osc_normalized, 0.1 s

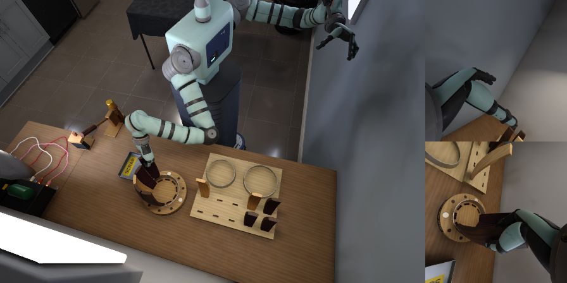R 89 -590 240, -31 -28 -91, 90 -40 -18, 8, tips 13 23 105, 18 44 105, 6 43 106. L 540 -20 603, -4 -98 -22, -99 7 -15, 81, tips 13 10 103, 18 -89 104, 3 -89 105. Base. Camera 581 -717 1115, -31 37 -88, 82 57 -5

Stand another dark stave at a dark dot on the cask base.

[0.014, -0.003, -0.016, 0.001, -0.017, -0.001, 1.00, 0.000, 0.000, 0.000, 0.000, 0.000, 0.000, 0.000, 0.000, 0.000, 0.000, 0.000, 0.000, 0.000, 0.000, 0.000, -1.00, 0.000, 0.000, 0.000, 0.000, 0.000, 0.000, 0.000, 0.000, 0.000, 0.000, 0.000, 0.000]
